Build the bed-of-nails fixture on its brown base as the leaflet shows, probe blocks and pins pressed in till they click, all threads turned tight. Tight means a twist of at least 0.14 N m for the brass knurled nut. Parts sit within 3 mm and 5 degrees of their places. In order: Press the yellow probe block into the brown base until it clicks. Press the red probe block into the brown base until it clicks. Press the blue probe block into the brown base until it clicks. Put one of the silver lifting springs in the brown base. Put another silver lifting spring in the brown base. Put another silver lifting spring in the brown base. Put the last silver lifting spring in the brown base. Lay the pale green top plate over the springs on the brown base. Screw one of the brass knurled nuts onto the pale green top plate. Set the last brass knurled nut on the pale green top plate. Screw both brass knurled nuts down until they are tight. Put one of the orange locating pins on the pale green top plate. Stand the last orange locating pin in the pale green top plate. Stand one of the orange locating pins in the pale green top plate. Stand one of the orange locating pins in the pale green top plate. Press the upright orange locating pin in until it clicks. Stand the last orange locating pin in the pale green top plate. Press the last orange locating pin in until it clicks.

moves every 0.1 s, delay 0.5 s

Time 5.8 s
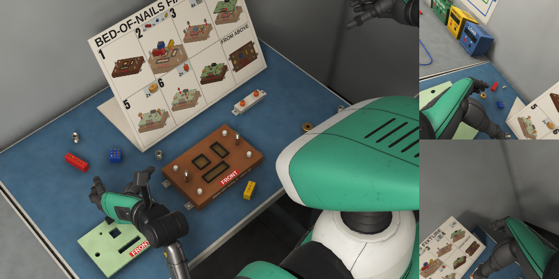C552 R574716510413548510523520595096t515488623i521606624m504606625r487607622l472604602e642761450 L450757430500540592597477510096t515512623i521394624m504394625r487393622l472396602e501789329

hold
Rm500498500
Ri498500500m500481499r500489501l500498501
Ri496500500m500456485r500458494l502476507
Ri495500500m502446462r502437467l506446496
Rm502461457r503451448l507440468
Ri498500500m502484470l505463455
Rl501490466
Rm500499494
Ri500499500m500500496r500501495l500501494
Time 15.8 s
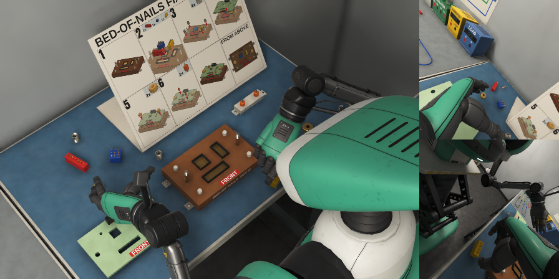C552 R533776444489599501451496413036t515512625i515581625m506544574r490540566l479539560e623762465 L450758430500540592597477510096t515512623i521394624m504394625r487393622l472396602e501789329

R501501500
hold
hold
Rt500504500i500497501
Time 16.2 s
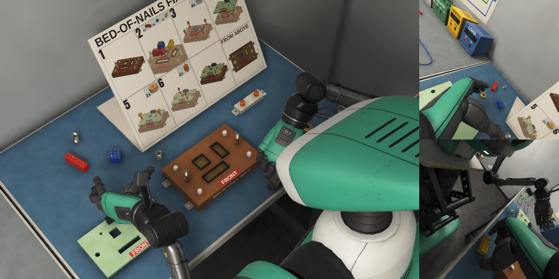C552 R534781445489599501450495413036t515512625i515581625m506544574r490540566l479539560e626763463 L450757430500540592597477510096t515512623i521394624m504394625r487393622l472396602e501789329

Rt500506500i500495501
Ri500495500
Rt500504500i500494500
Rt500504500i500494500
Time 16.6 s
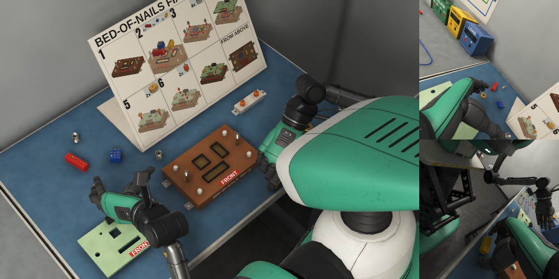C552 R534782445489599501450495413036t515512625i515581625m506544574r490540566l479539560e626763462 L450757430500540592597477510096t515512623i521394624m504394625r487393622l472396602e501789329

Rt500504500i500494500
Rt500505500i500494500
Rt500505500i500494500
Rt500504499i500495499
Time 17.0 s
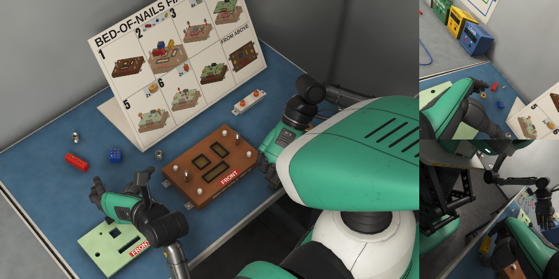C552 R534782445489599501450495413027t515517625i515576626m506544574r490540566l479539560e626763463 L450757430500540592597477510096t515512623i521394624m504394625r487393622l472396602e501789329

Rt501512497i502488497m500500497r500500498l500500498
Rt502519495i503481494r500500497l501500497
Rt502521495i503480494m500500497r500500497
Rt501521495i502480494m500500497r500500497l501501497
Rm500500497r500500497
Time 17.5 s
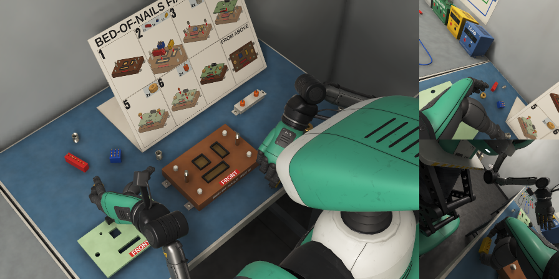C552 R534782445489599501450495413021t515521625i515571626m506544574r490540566l479539560e626763463 L450757430500540592597477510096t515512623i521394624m504394625r487393622l472396602e501789329

Rm500500497r500500497l500500498
Rt502522494m500500497r500500497l500500498
hold
R500497500m500500497r500501497l500501498
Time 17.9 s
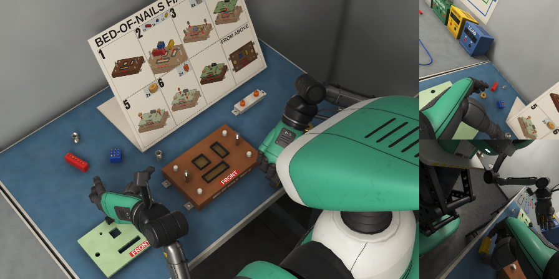C552 R534782445489599501450495413020t515522624i516569625m506544570r490540562l479540556e626763463 L450757430500540592597477510096t515512623i521394624m504394625r487393622l472396602e501789329

R499486500500499500500
R498475499500497500500t502521495m500500497l500501498
R495476497500491500500m500501498r499501499
R492483496500485500500
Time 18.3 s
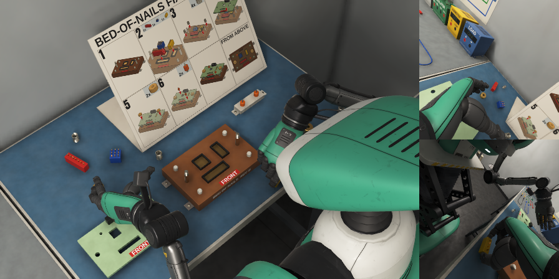C552 R534782445489599501450495413019t515522624i515569625m506544566r490540559l479540553e626763462 L450757430500540592597477510096t515512623i521394624m504394625r487393622l472396602e501789329

R489490496500481500500
R489494495500480500500r500502499
R489496495500480500500e471496511
R489496495500481500500e475487515
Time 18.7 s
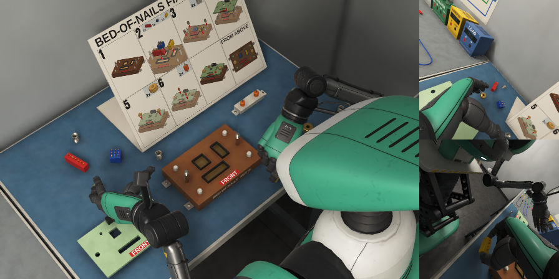C552 R533774444489599500456495410020t515522624i515569625m506544563r490541557l478541551e621762466 L450757430500540592597477510096t515512623i521394624m504394625r487393622l472396602e501789329

R488495498499481500500e475482517
R486495502499481500500e474481515
R483495507500480500500e471480513
R481495511500480500500e469479511
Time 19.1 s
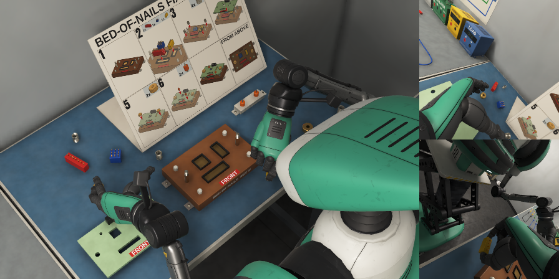C552 R528771442489599497483496402020t515522624i515569625m506545563r490543556l478541551e607762471 L450758430500540592597477511096t515512623i521394624m504394625r487393622l472396602e501789329

R479496516500481500500e468478510
R477496519500481500500e467476508
R475495522500481501500e465474505
R474494523500481501500e465472503
